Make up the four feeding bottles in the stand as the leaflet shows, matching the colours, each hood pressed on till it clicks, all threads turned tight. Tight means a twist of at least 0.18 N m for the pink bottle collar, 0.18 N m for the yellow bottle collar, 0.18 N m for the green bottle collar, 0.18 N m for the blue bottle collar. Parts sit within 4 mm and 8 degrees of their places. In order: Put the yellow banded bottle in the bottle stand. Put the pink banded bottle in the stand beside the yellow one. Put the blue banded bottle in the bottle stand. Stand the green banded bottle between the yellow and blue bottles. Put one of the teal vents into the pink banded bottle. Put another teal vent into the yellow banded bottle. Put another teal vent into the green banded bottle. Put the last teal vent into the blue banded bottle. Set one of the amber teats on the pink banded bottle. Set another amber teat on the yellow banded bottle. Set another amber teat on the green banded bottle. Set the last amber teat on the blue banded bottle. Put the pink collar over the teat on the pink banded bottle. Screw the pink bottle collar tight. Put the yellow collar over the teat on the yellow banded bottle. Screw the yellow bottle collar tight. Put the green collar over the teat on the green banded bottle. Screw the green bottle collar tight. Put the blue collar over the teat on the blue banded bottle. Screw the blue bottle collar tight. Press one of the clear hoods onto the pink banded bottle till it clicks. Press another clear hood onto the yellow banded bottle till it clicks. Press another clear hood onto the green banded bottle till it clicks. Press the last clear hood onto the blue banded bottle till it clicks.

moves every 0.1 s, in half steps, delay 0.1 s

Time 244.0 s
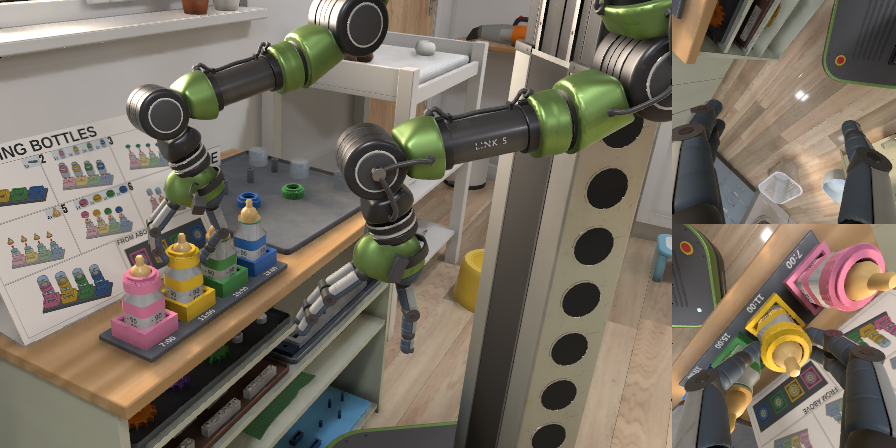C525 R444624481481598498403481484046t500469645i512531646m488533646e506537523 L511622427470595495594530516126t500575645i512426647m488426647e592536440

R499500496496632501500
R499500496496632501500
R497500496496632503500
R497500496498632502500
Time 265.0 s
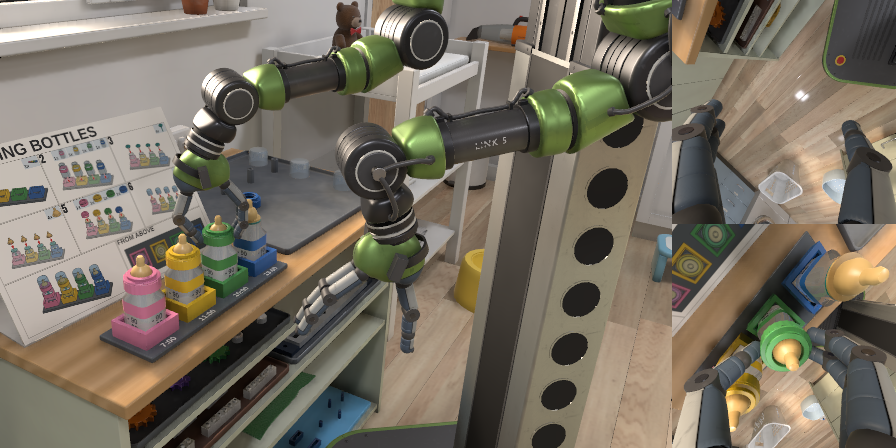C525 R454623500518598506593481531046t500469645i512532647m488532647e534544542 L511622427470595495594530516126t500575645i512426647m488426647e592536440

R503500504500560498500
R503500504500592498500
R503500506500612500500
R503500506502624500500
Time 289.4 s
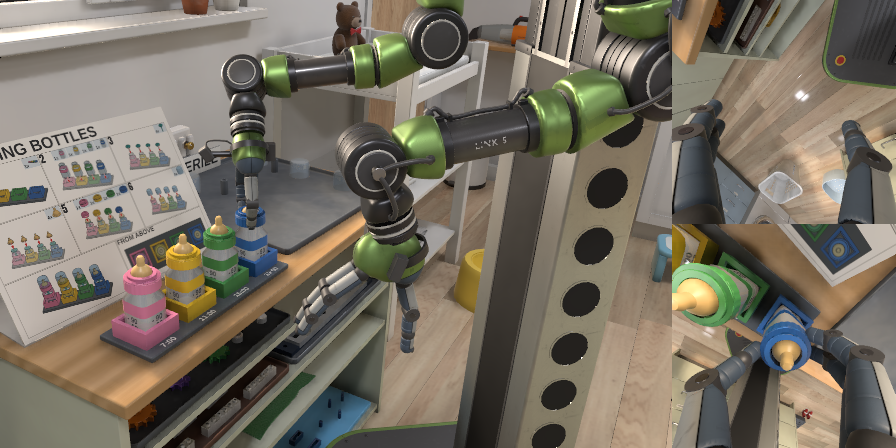C525 R465622519501600501492499600045t500469645i512531646m488532647e547543544 L511622427470595495594530516126t500575645i512426647m488426647e592536440

R500502502500602502500
R498500502500604502500
R500500502500604502500
R500500502500604502500
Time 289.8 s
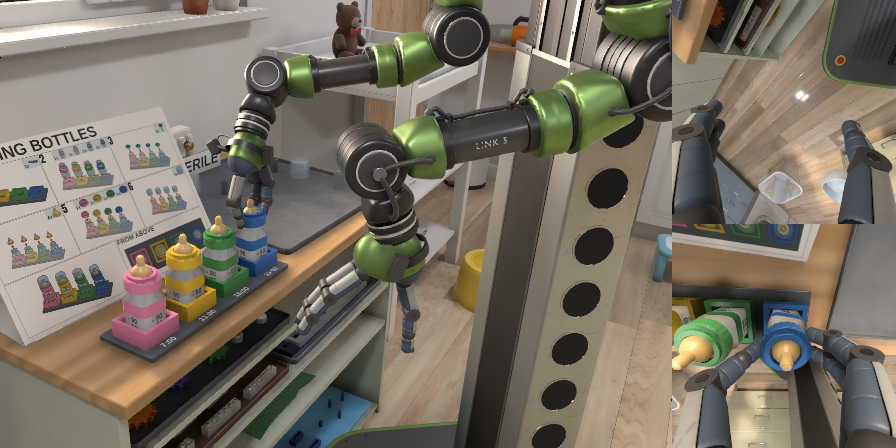C525 R465622519501600501552499585045t500469645i512531646m488532647e556542546 L511622427470595495594530516126t500575645i512426647m488426647e592536440

R500500502500598502500
R500500500498586502500
R500500500498556502500
R500500498500528502500
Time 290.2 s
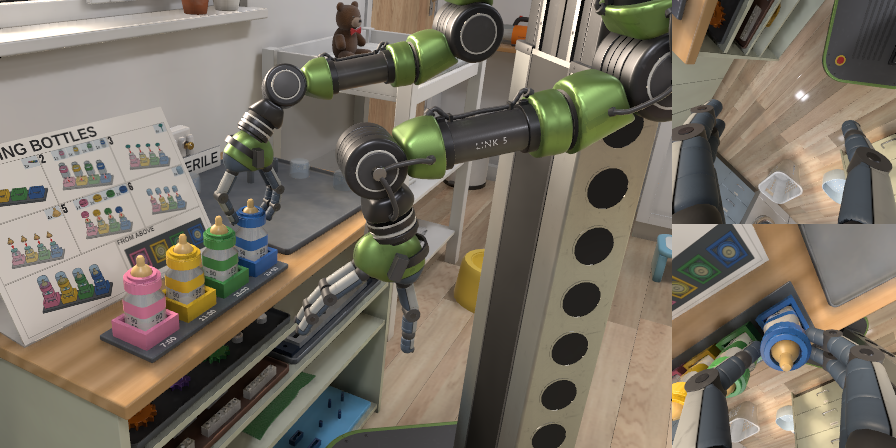C525 R465622520501600500586499551045t500469645i512531646m488532647e560541548 L511622427470595495594530516126t500575645i512426647m488426647e592536440

hold
hold
hold
Rt500509498i500492498m500491498
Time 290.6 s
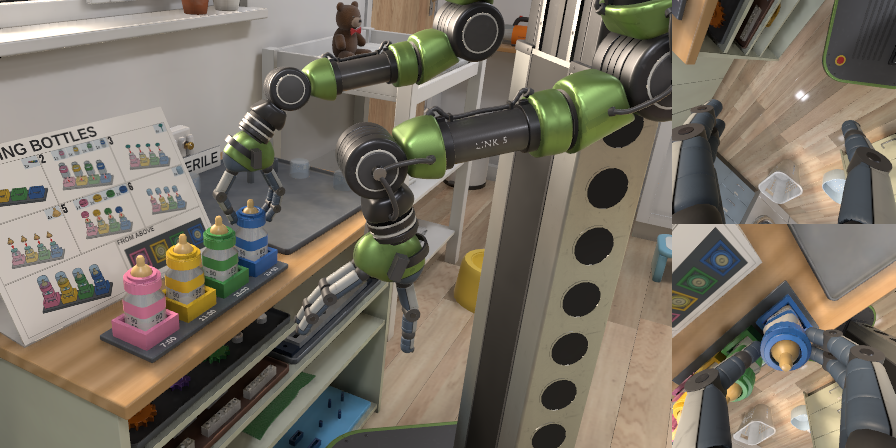C525 R465622519500600501589499545047t500468645i512532647m488533647e560541550 L511622427470595495594530516126t500575645i512426647m488426647e592536440

Rt500503500i500497500m500497500
Rt500499500i500501500m500501500
Rt500498500i500502500m500502500
Rt500497500i500503500m500503500
Rt500496500i500504500m500504500
Rt500494500i500506500m500505500
Ri500504500
Rm500501500
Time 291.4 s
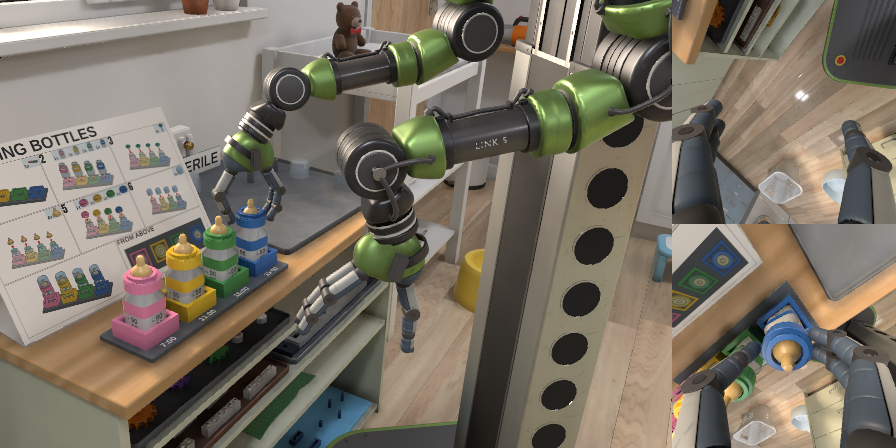C525 R465622519500600501589499545057t500463645i512537647m488538647e560541550 L511622427470595495594530516126t500575645i512426647m488426647e592536440

Rt500498500
R500500502500496500500
R500500500503472495500
R500500498507442489500
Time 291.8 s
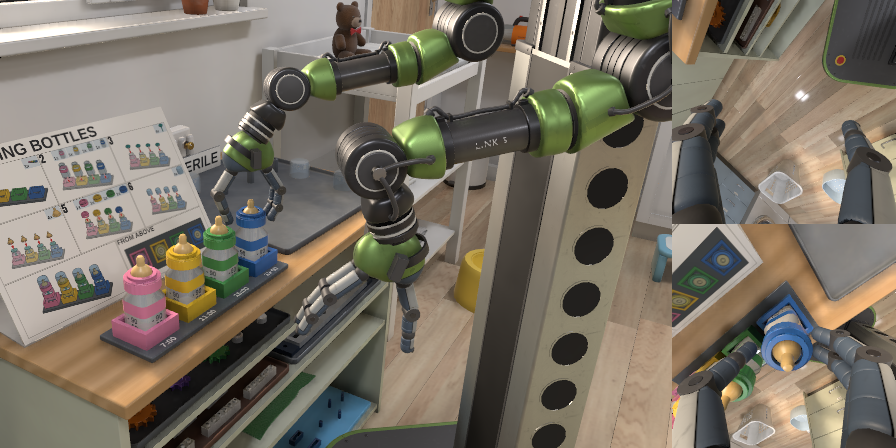C525 R465622520501600501587499549061t500461645i512538647m488539647e560541549 L511622427470595495594530516126t500575645i512426647m488426647e592536440

R501500496512410486500
R501502494516388484500
R501500494518376487500
R501500496517370492500
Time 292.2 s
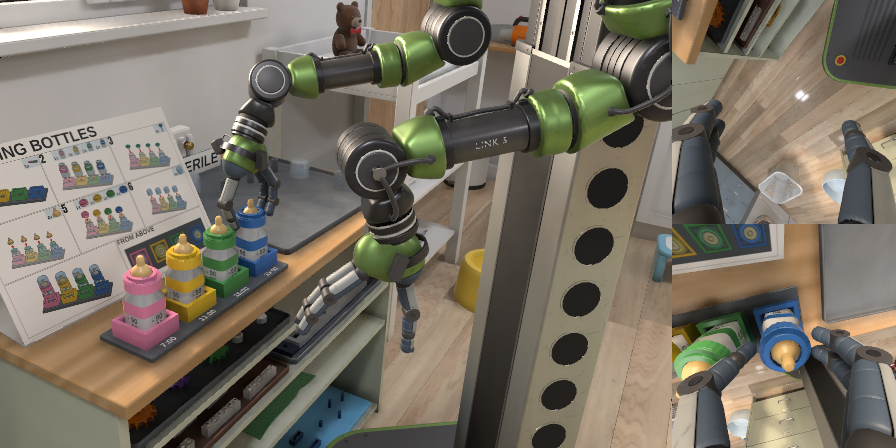C525 R466623519505599513544486589061t500461645i512538647m488538647e551543546 L511622427470595495594530516126t500575645i512426647m488426647e592536440

R504500497512370496500
R506500499506370497500
R506498499502370498500
R504498501500370498500
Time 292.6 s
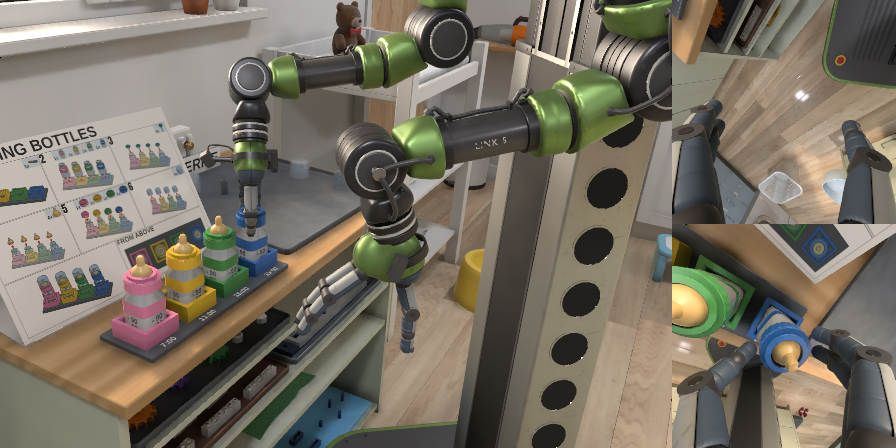C525 R466623519494598519468480593061t500461645i512538647m488538647e545544545 L511622427470595495594530516126t500575645i512426647m488426647e592536440

R502498502500370498500
R505500503500372498500
R503500504500372498500
R503500504500370498500
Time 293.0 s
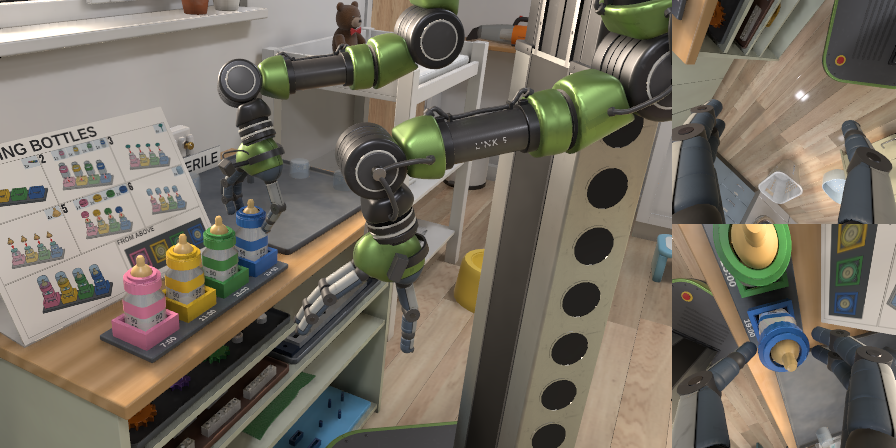C525 R466622519482598509412480543061t500461645i512538647m488538647e541544544 L511622427470595495594530516126t500575645i512426647m488426647e592536440

R503500504500370498500
R503498504500370500500
R501498504500372500500
R501498504502372500500
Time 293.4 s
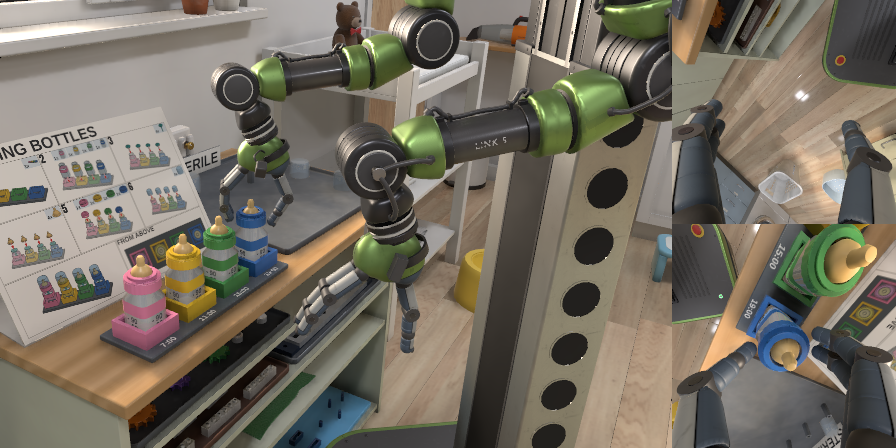C525 R466622520481598494407480469061t500461645i512538647m488538647e540544544 L511622427470595495594530516126t500575645i512426647m488426647e592536440

R499500504502370500500
R498500502502370500500
R498500502500370500500
R498498502500370500500
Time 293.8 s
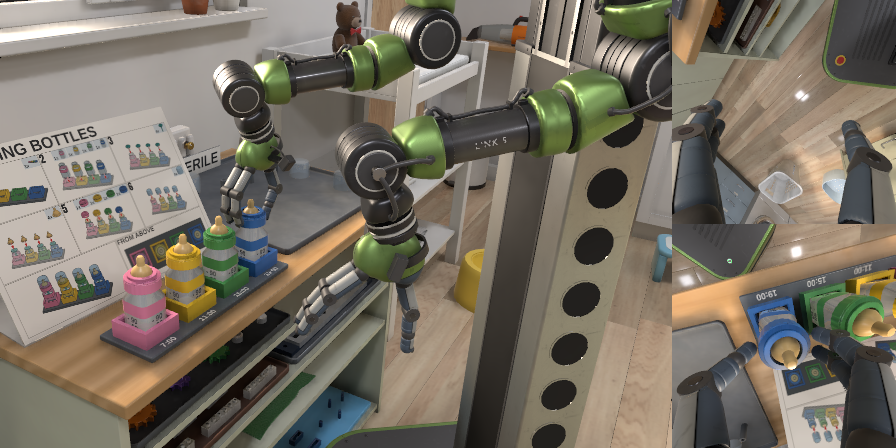C525 R466623520491598483456481412061t500461645i512538647m488538647e541544545 L511622427470595495594530516126t500575645i512426647m488426647e592536440

R498498502502370500500
R498498500502370500500
R498500498502370500500
R498500498500370500500
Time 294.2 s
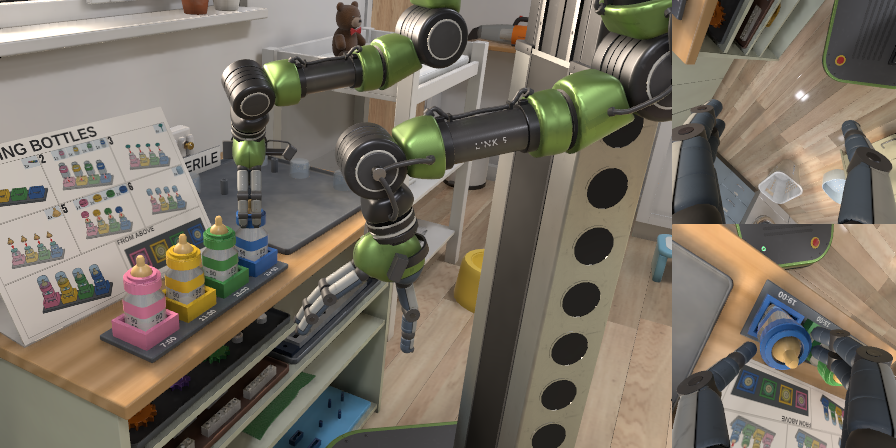C525 R465622520507598482531481407061t500461645i512538647m488538647e544544546 L511622427470595495594530516126t500575645i512426647m488426647e592536440

R500500498500372500500
R500498498498372502500
R500498498498372502500
R500500498500374502500
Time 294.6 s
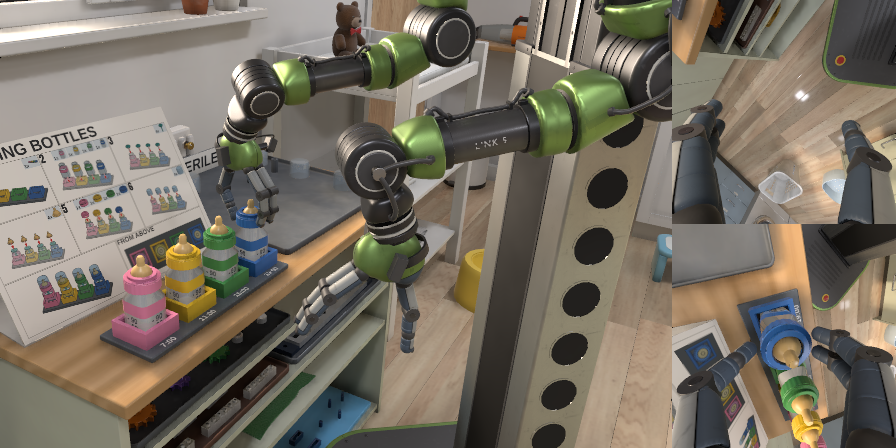C525 R465622519517598490582480447061t500461645i512538647m488538647e547543547 L511622427470595495594530516126t500575645i512426647m488426647e592536440

R498500498500386502500
R498498498500406502500
R500498500498440502500
hold
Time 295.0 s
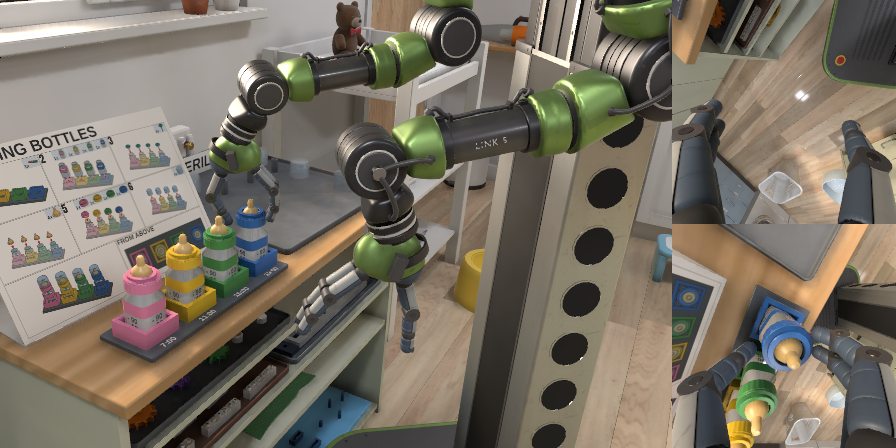C525 R465622519519598503597481511061t500461645i512538647m488538647e550543548 L511622427470595495594530516126t500575645i512426647m488426647e592536440

hold
Rt500504501i500496500m500496500
Rt500505501i500495500m500495500
R500500500t500505500i500495500m500495500
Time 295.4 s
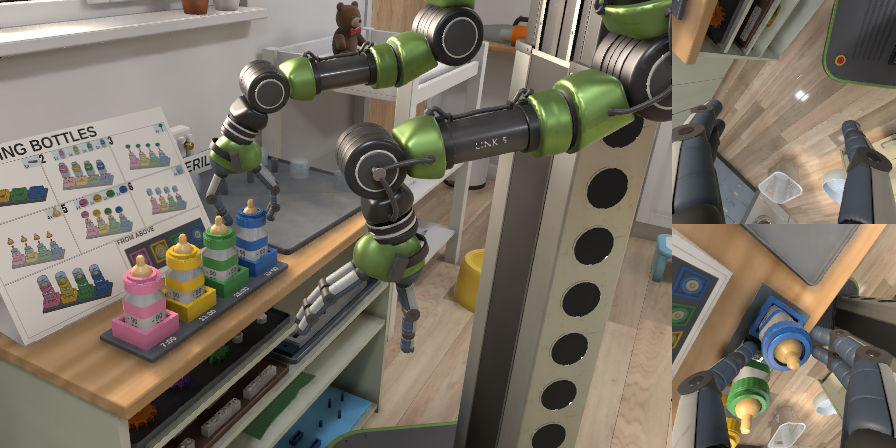C525 R465622519519598503597481515056t500463646i512536647m488536647e551543548 L511622427470595495594530516126t500575645i512426647m488426647e592536440

Rt500505500i500495500m500495500
Rt500506500i500499500m500494500
Rt500505500i500501500m500499500
Rt500502499i500498499m500498499
Rt500506498i500493499m500494498
Rt500511497i500488498m500489498
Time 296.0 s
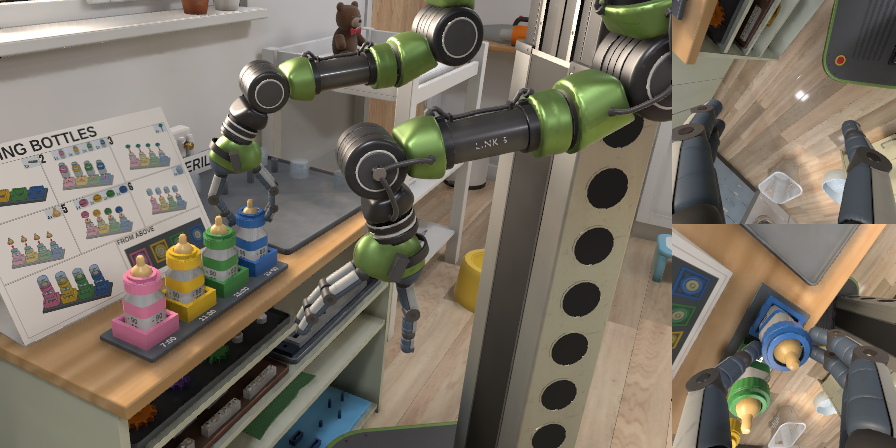C525 R465622519519598503597481515049t500468645i512534646m488534647e550543548 L511622427470595495594530516126t500575645i512426647m488426647e592536440

Rt500513497i500488498m500488498
Rm500488498
Rt500513497i500489498
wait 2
R500500502500528500500
R503500504500558500500
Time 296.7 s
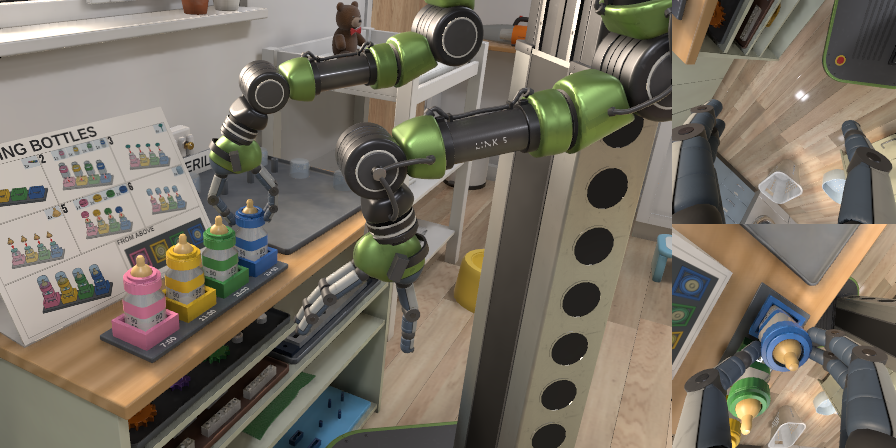C525 R465622519519598502597481512047t500469645i512533646m488532647e550543548 L511622427470595495594530516126t500575645i512426647m488426647e592536440

R503500504500592500500
R503500504500612500500
R503500504502626500500
R503500504502630500500
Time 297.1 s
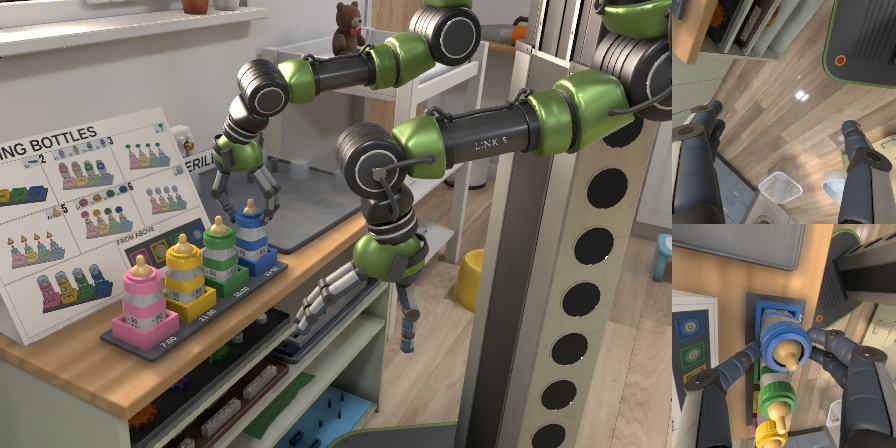C525 R465623520517598491586481454047t500469645i512533646m488532647e549543548 L511622427470595495594530516126t500575645i512426647m488426647e592536440

R502500502500630500500
R502500502500630500500
R504500501500630500500
R504500499500630500500
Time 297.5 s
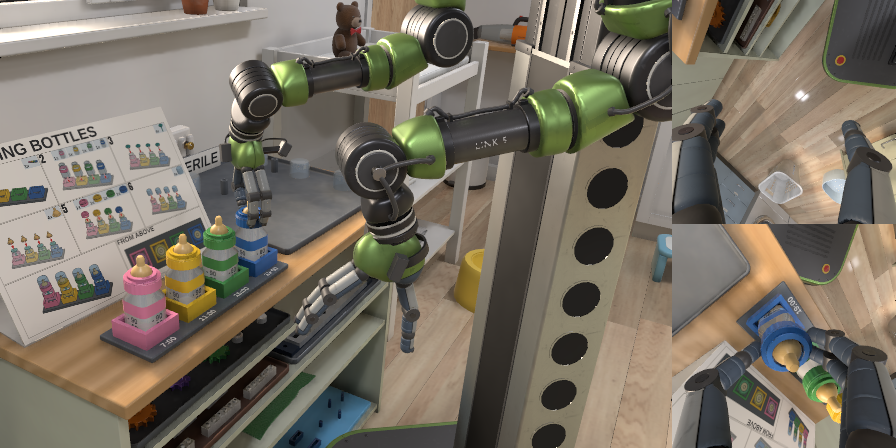C525 R466623520505598482529481406047t500469645i512533646m488532647e545544547 L511622427470595495594530516126t500575645i512426647m488426647e592536440

R504500499500630498500
R504500497500630498500
R504500497500630498500
R503500495498630500500
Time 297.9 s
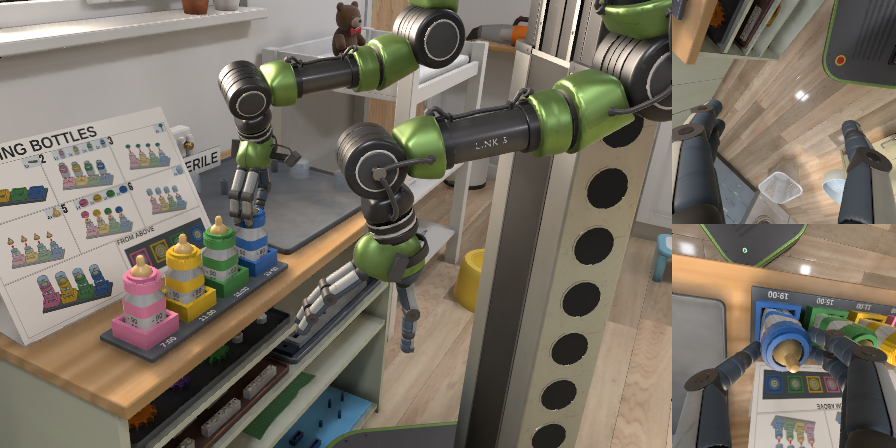C525 R466623520491598484454481413047t500469645i512533646m488532647e541544545 L511622427470595495594530516126t500575645i512426647m488426647e592536440

R501500496498630500500
R501500496498630500500
R499500494498630500500
R499500494498632500500
